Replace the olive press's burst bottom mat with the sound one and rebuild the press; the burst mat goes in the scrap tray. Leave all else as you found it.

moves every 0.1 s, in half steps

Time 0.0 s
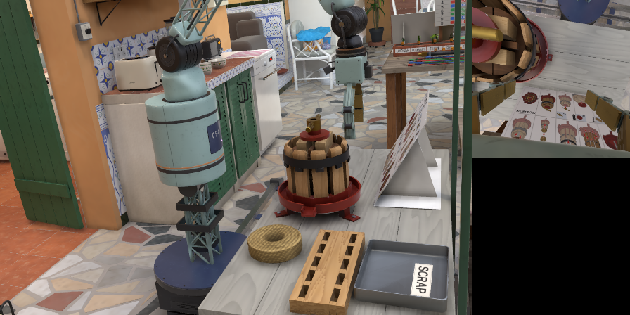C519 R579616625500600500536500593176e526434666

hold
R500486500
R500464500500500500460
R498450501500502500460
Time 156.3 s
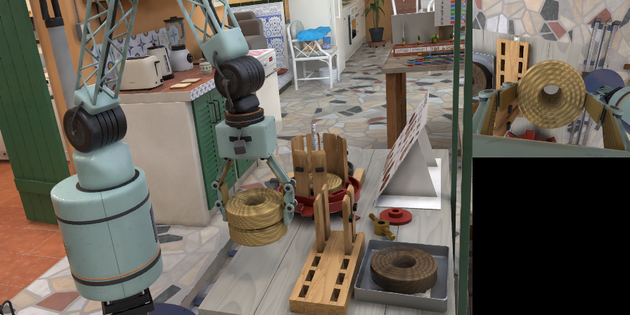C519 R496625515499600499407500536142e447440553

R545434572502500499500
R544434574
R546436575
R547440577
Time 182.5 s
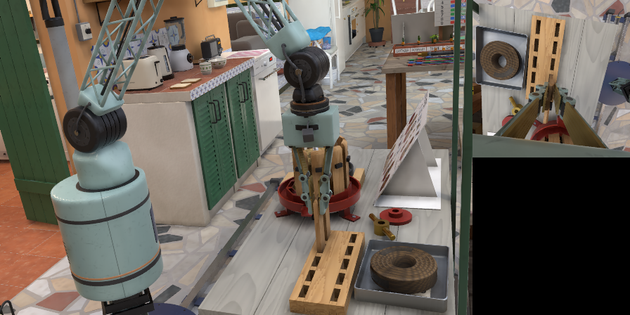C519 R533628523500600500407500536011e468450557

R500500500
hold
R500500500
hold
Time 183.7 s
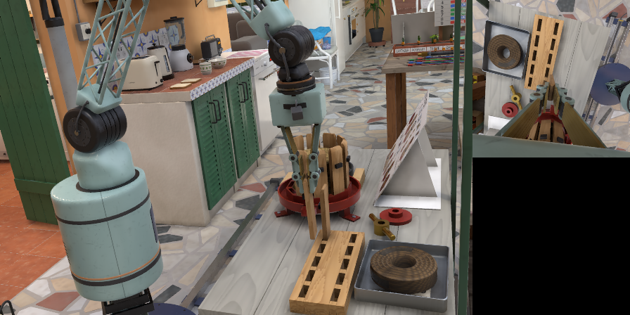C519 R527615531504600501404503527011e455440565

R441458592511470490500
R441460601514470493500
R445464605514468493500
R456472609515466495500
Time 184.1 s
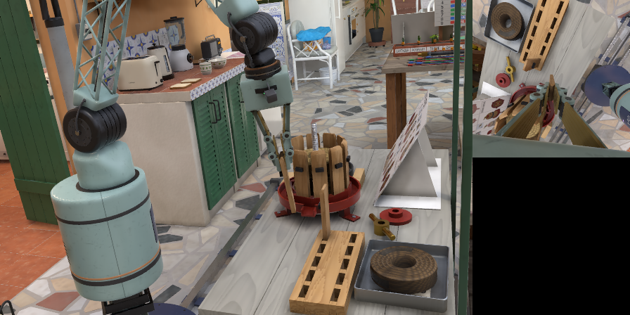C519 R514606553511599508401511505011e438430576

R464478612517468494500
R483490605518470496500
R503500596516474497500
R527516576514480498500
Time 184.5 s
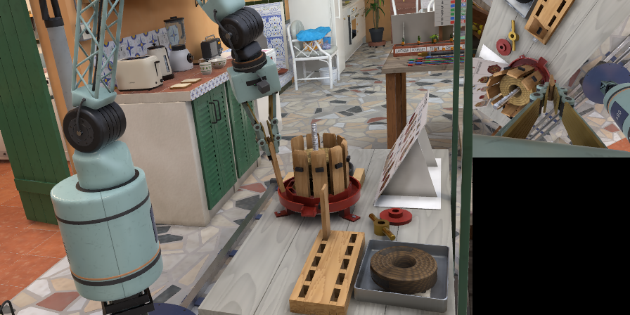C519 R510604576512598518402515484011e432427584

R542524556512486497500
R545524534
R534520517
R520510504
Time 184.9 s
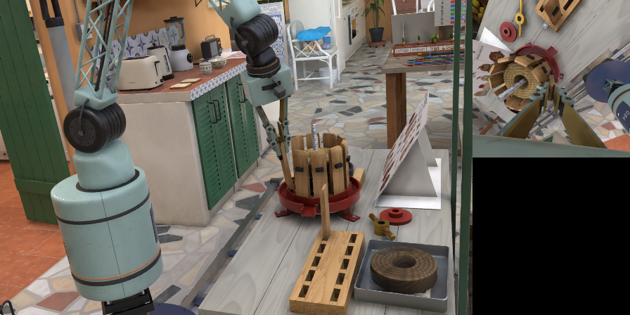C519 R518608585511597523404516478011e443431584

R507504501
hold
R502500499500500500500
hold
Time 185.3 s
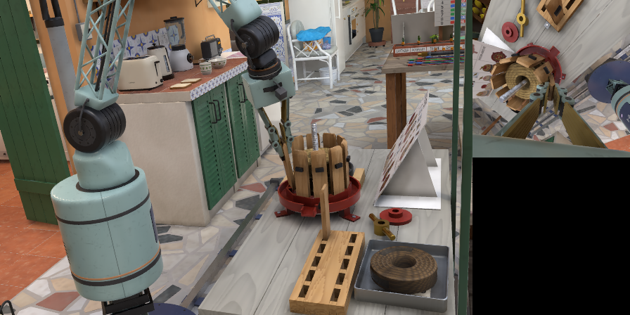C519 R519609585512596524404517479011e443431584

R500500500
hold
R500506500
R497510499
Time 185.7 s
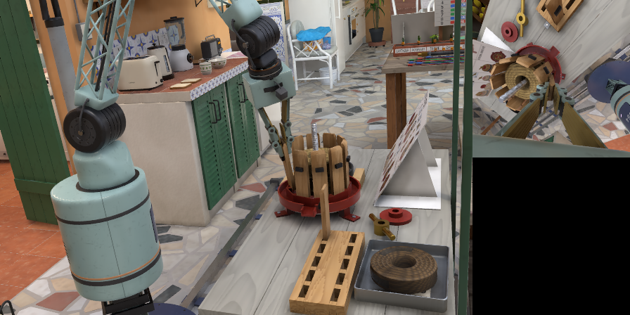C519 R519609585512596524404517479011e444431584

R497510499
R498506501
R497504499
R496502495
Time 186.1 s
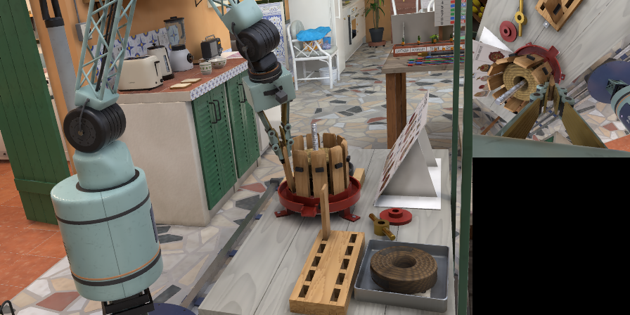C519 R518611584512596524404517479011e445432583

R497500493501500502500
R498502492498498505500
R502504499493498508500
R509504509488498508500
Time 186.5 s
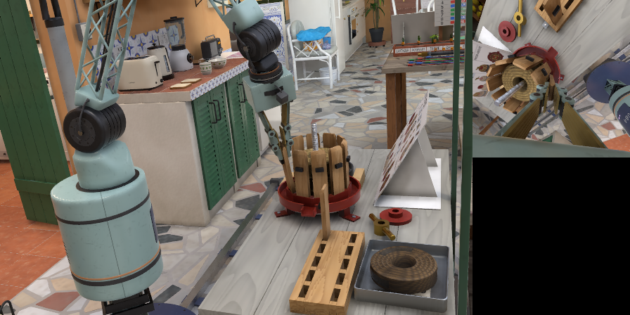C519 R518611583510597524404515478011e446432583

R512506521480498509500
R513508532476498509500
R511512532477500507500
R510510526483500506500
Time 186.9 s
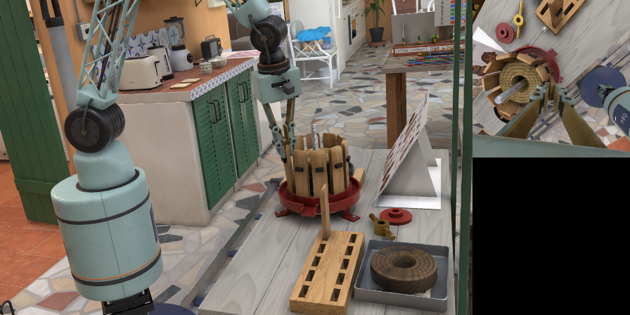C519 R521612589504600508403506475011e449433592

R509514520489498505500
R508520516492500506500
R505520511495500504500
R502518508
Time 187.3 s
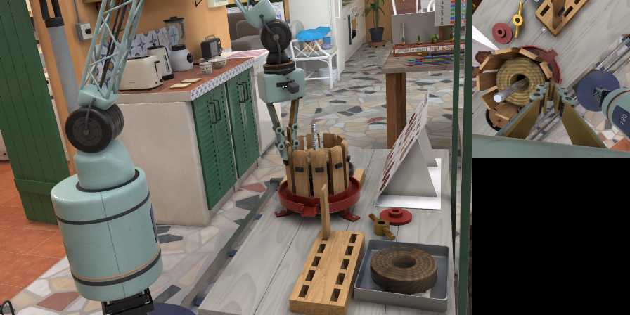C519 R523616592500600500403500475011e454435597

R500512504500500500500
R499506503
hold
hold
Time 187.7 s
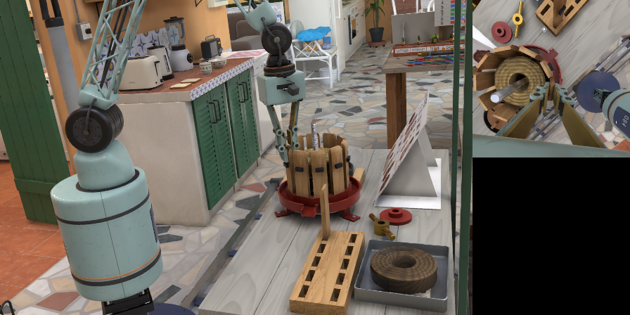C519 R523618593501600499403500474011e456436598

R500500500500500500500
hold
hold
hold
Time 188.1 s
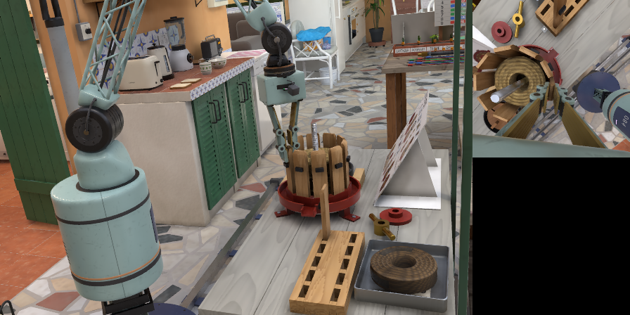C519 R523618593501600499403500474011e456436598

R500500500500500500513
hold
R498502501503500501500
hold
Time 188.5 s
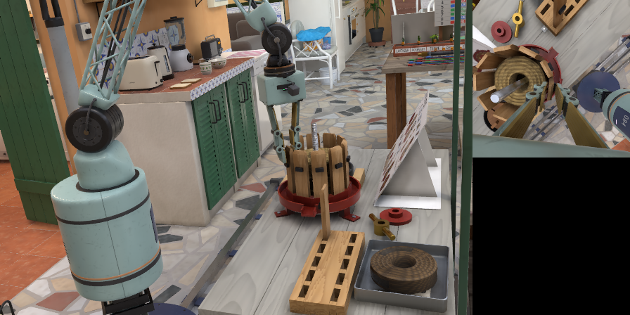C519 R522618593500600499403500474024e456436598

hold
R500498500
R502488499
R500462500
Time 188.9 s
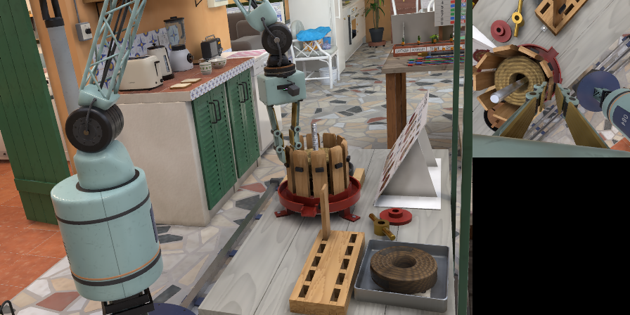C519 R523617593500600500403500474024e455435597

R501436502500502500496
R501420506
R504422518501504502500
R508440540501508502500
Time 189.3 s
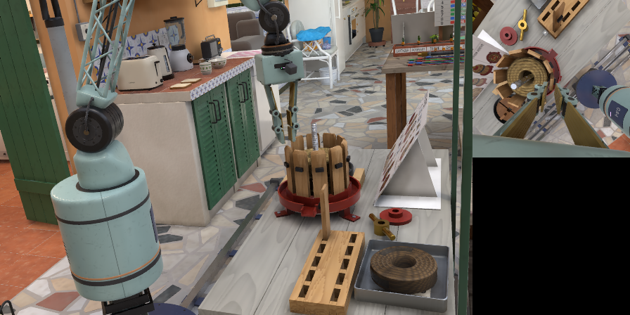C519 R523601595501600500403501476020e442429599

R514464568501514502500
R518488595501520502500
R522510613501524502500
R524530617501526502500
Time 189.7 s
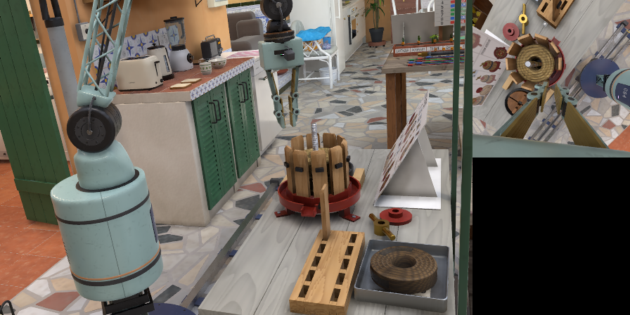C519 R526597614500600499400500491020e442430607

R524540617502524499500
R522548613504524498500
R521556611506524499500
R521564607506522499500
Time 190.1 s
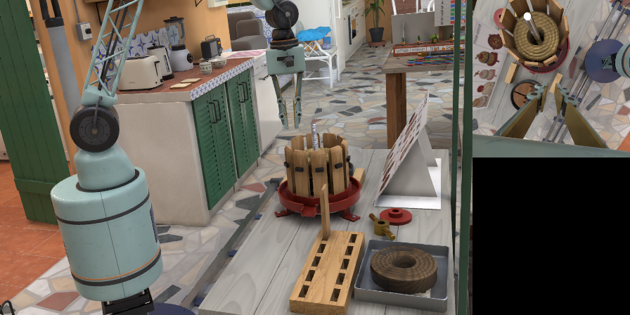C519 R531607639499600497400500510020e454436621

R520570603505522497500
R518576600505522497500
R518582595505520497500
R517590589505518497500
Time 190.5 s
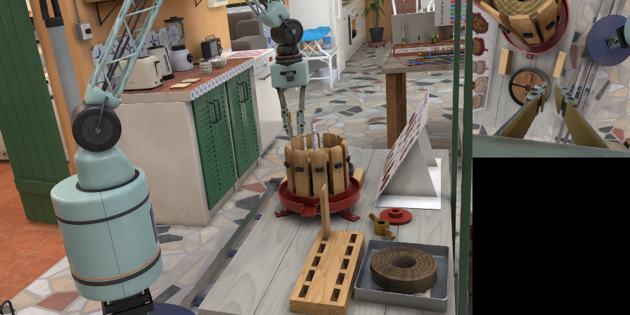C519 R535623660499600498403500526020e467446636

R514592577505516497500
R509592557505512497500
R507582539505508497500
R503562521
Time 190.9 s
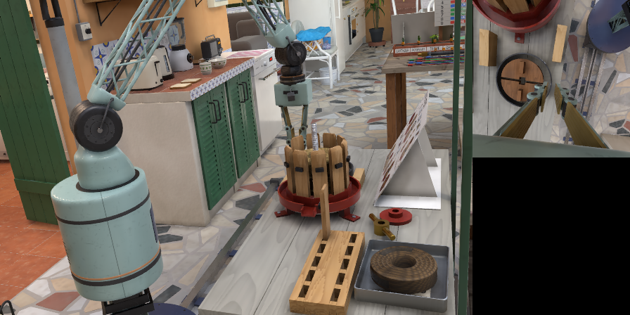C519 R537642673499600498406499535020e480459648

R502540508
R501518502
hold
hold
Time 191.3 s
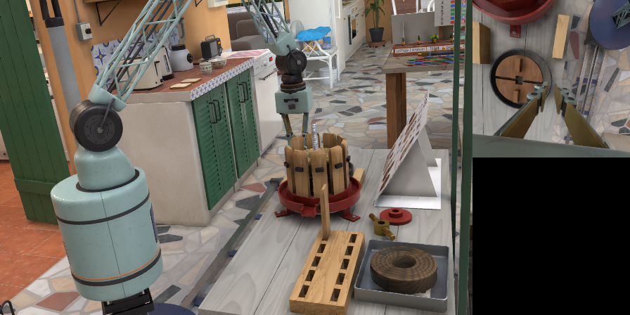C519 R538648674500600500407500536020e482462649

R495522504
R493546510
R497556508
R498548501
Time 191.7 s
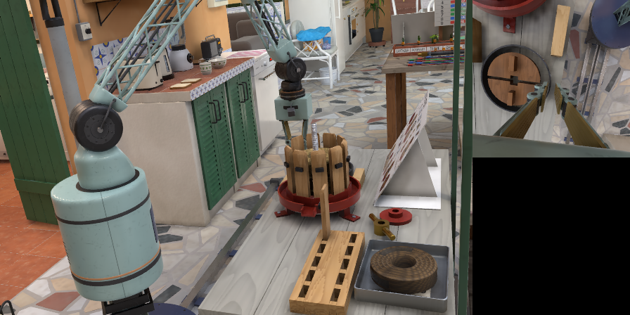C519 R537656676500600500407500536020e487467652

R498538501
R498530501
R500514500
hold
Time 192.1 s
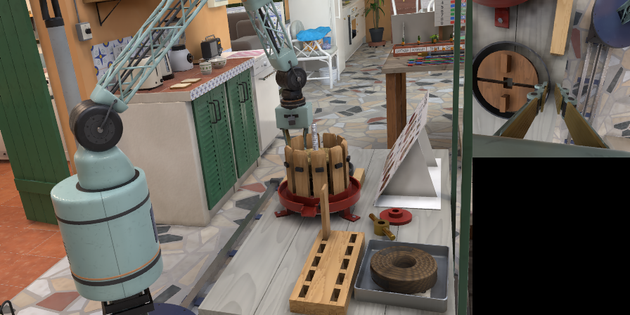C519 R537662676500600500407500536020e490471654

hold
R500500500500500500480
hold
hold
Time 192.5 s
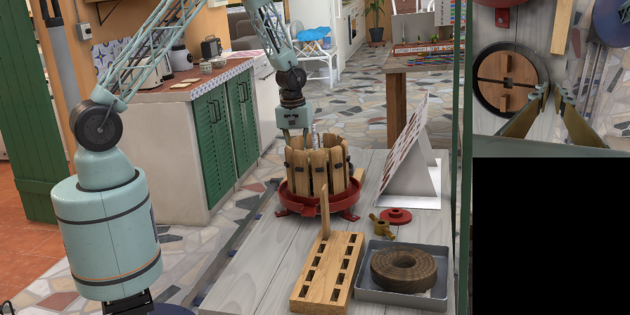C519 R537662676500600500407500536010e490471654

hold
hold
hold
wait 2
R500484500498500496500
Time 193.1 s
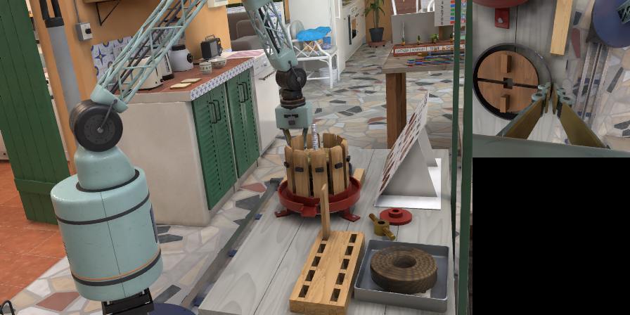C519 R537662676500600500407500536004e490471654

R498464501498500492500
R498444501498500492500
R500432500
R500420500
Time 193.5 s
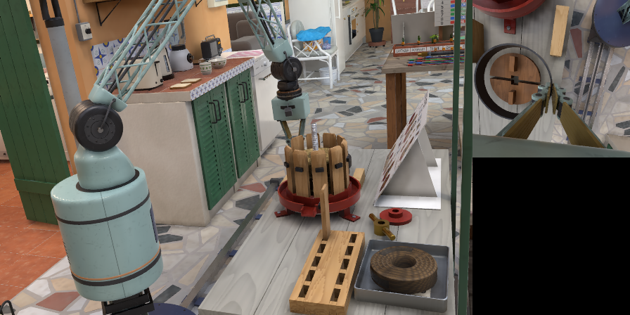C519 R536651676503600500407503536005e483463651

R501414497
R498404492
R498396486
R496392478
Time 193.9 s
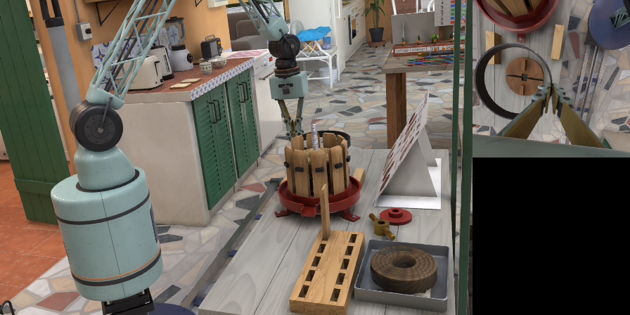C519 R536631674503600500407503536005e470451644

R495396469497500499500
R489400459
R487406449
R486414438
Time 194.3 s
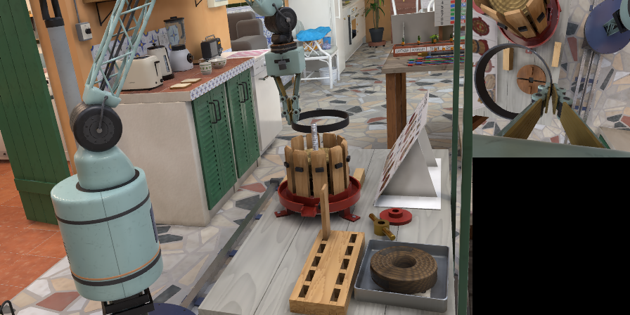C519 R534609666503600500407503536005e456439634

R486420427
R481430418
R479440413
R478452406
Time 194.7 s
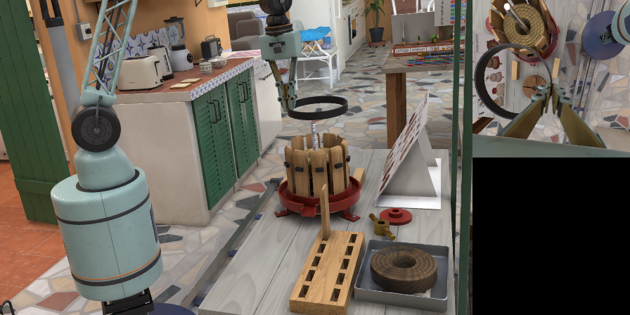C519 R530594648503600501407503536005e443431621

R476460401
R476470396
R476480396
R478490396
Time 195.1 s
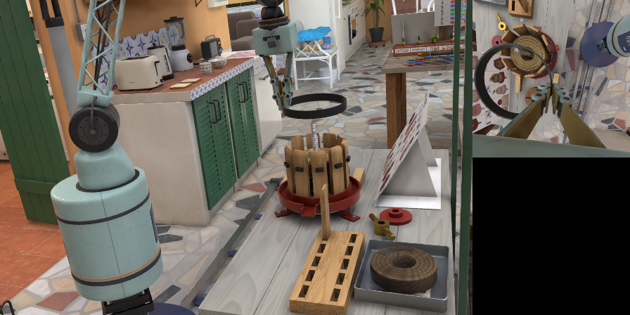C519 R525587626503600502407502536005e433426610

R477498400
R482504420
R487512444
R492532468
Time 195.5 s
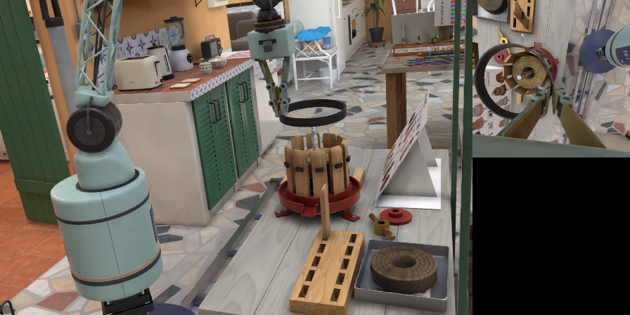C519 R521588609503600501407502536005e430425604

R497548488
R502550499
R500538500
R500518500
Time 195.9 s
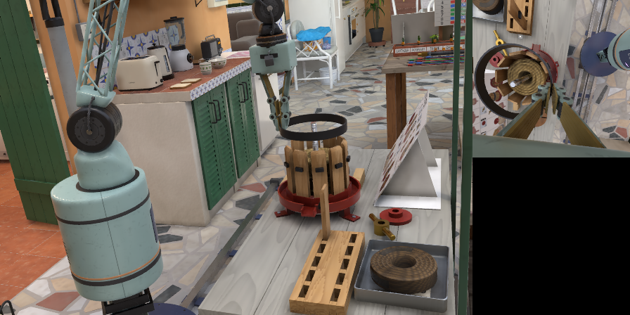C519 R521599607502600499407502536005e438428605

R500502500
hold
R500498500498500496500
hold
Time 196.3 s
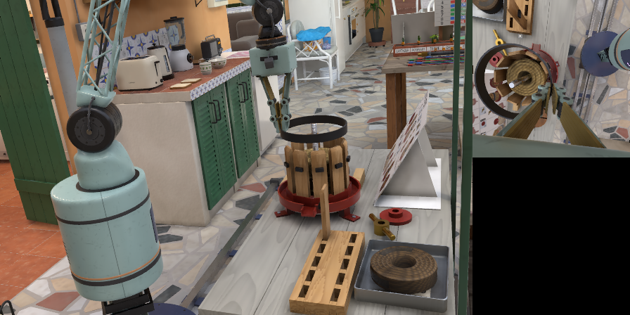C519 R521599607503600499407503536005e438428605

R500498500497500495500
hold
hold
R502516499
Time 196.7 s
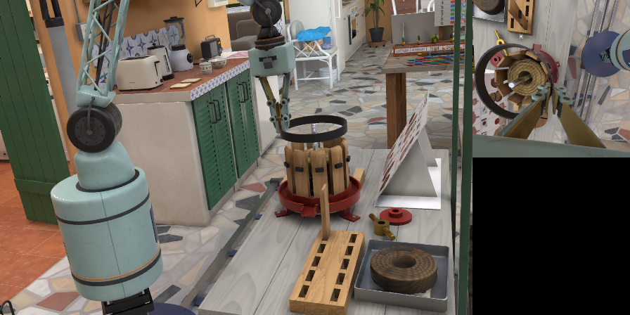C519 R521600607504600498407504536005e438428605

R504534498
R504538498
R500530500
R500528500
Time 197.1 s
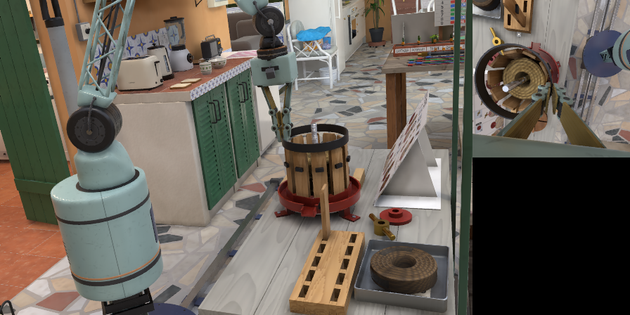C519 R521607607503600499407504536005e445431605

R500532500
R498536501
R500538500
R498528501
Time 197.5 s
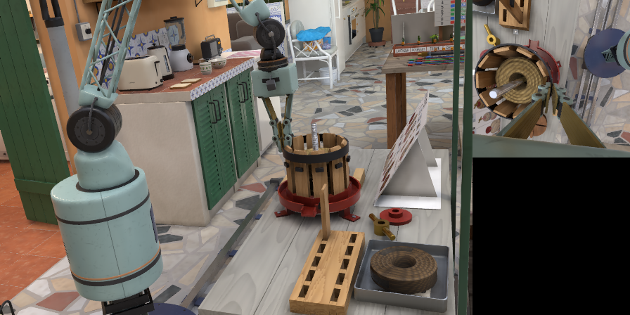C519 R521616607504600498407504536005e452434605

R494514501
R492504502
R495504503
R496500502
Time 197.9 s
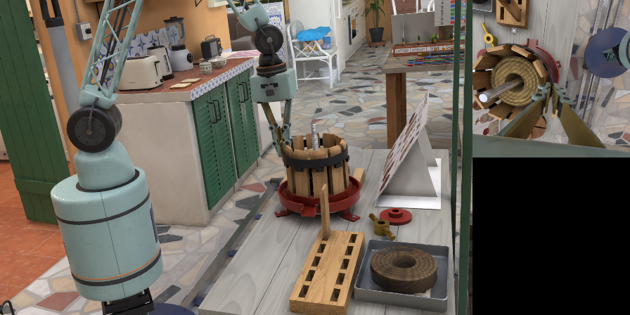C519 R520619608505600498407505536005e453434606

hold
hold
R500496500499500498500
hold
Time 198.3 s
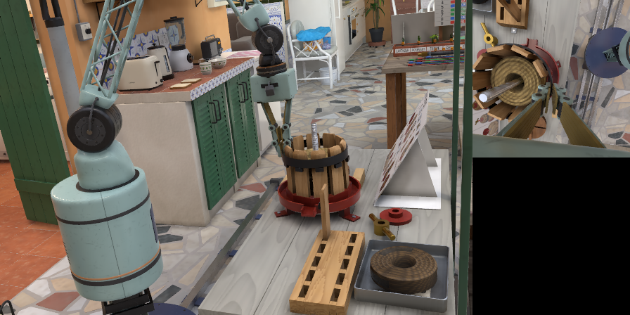C519 R520619608504600498407505536005e453434606

hold
hold
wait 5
R500500500500500500510
R498500501
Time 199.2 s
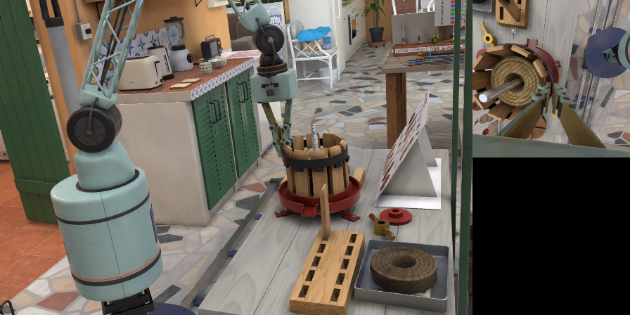C519 R520619608503600498407504536004e454435606

R497500499500500500500
hold
hold
hold
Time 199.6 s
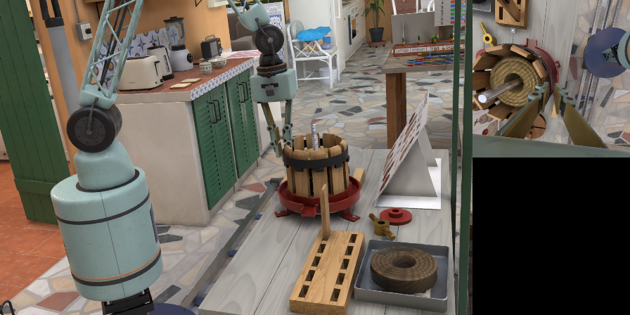C519 R520619608504600498407504536016e454435606

hold
hold
R498484501
R500456500
R500434500500500500520
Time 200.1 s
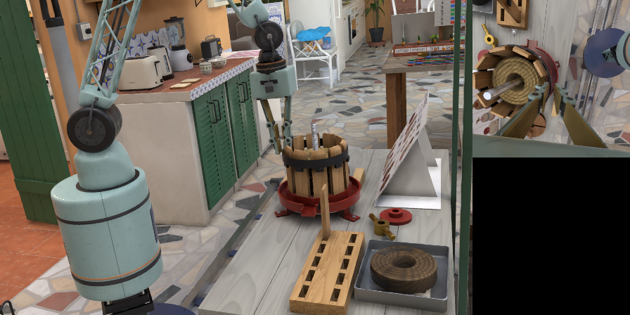C519 R520614608504600498407504536016e450433606

R500428496
R505434478
R514446449501500502500
R522462419
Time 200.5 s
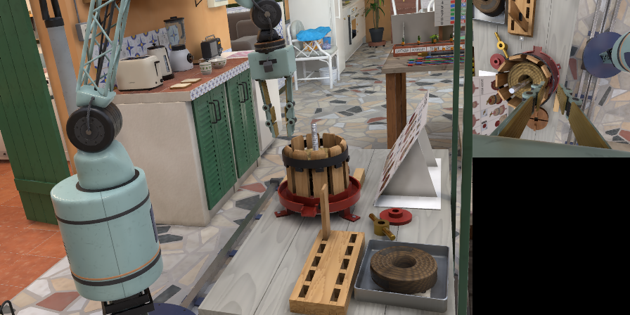C519 R521600602504600499407504536036e438428603

R526476395502500504500
R531490382
R533502376
R531512377496502502500
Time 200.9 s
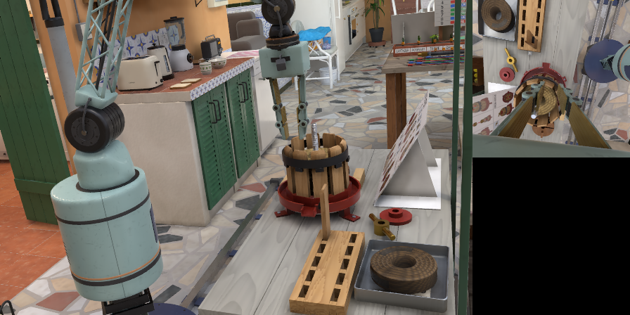C519 R528597578502600502407502536036e442430591

R530518375495502503500
R531530377495500503500
R529538383
R527548392496500500500
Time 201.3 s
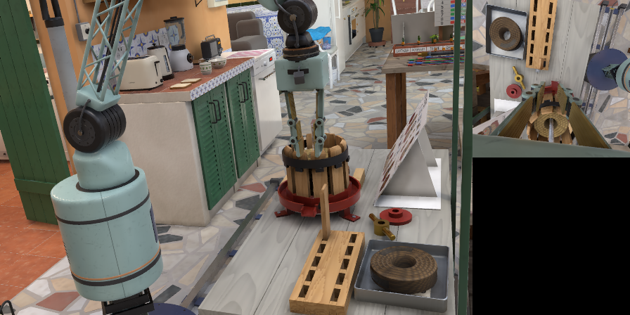C519 R535603552500600502407499536036e454437578

R522558410
R515564438
R507564468
R501558488
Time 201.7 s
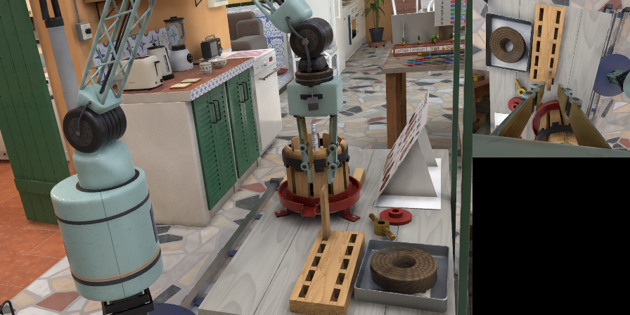C519 R538616538499600502407499536036e464445567

R501546497
R500528500497500499464
hold
hold
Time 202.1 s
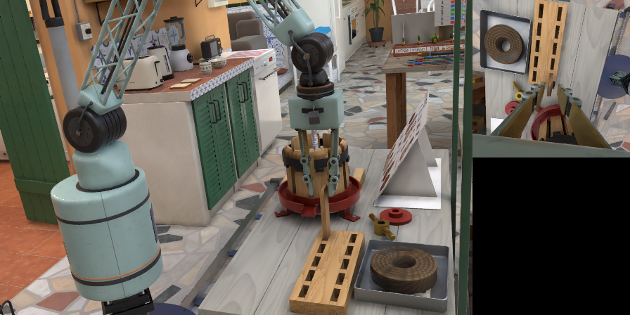C519 R538622538500600501407499536036e468447566

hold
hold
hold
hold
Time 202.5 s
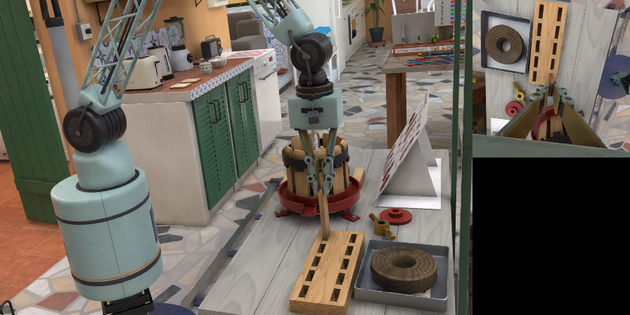C519 R538622538500600500407500536011e468447566

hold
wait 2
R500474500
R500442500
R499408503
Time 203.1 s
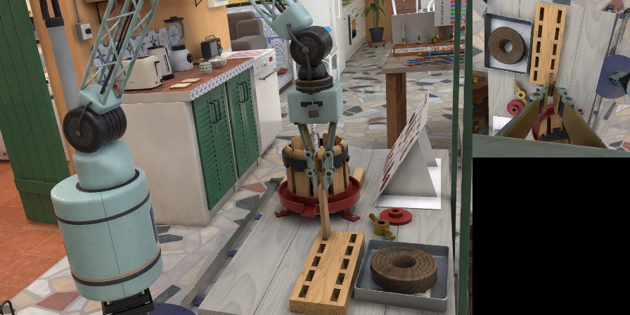C519 R538616538500600500407500536012e464445568

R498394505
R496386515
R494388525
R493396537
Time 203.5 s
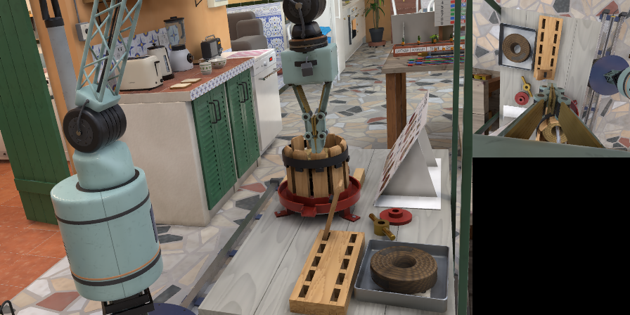C519 R538592541501600500407501536000e450435575

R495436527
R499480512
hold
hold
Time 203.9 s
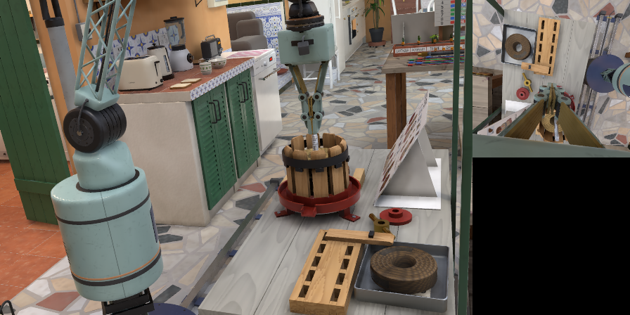C519 R537584544500600500407500536000e445432578

R508514494493516503540
R518530487484532508540
R525546484481542511540
R528554480478548515540
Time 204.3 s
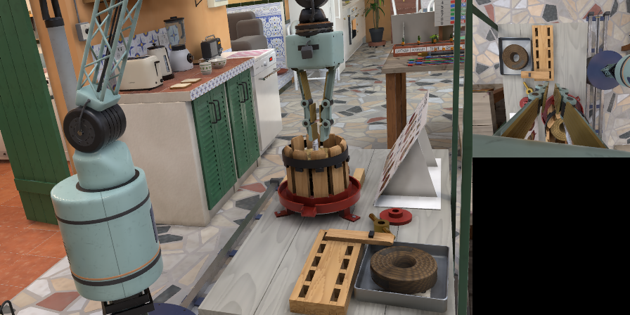C519 R540589542494600492416500555024e454436579

R531560477478550519535
R530562479479552521500
R527562478481550520500
R528560480483548521500
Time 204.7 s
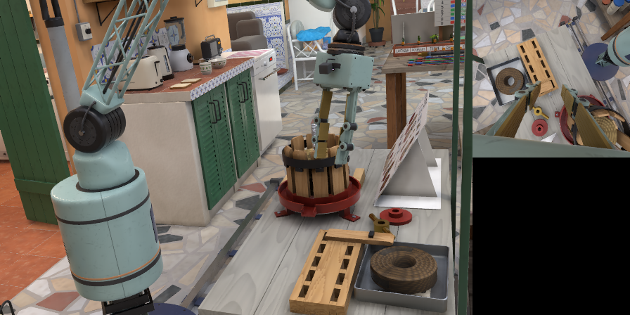C519 R547602537474595484444499583058e477451576

R526558481486546522500
R527560483489546523500
R525560482490544522500
R525558482495542522500
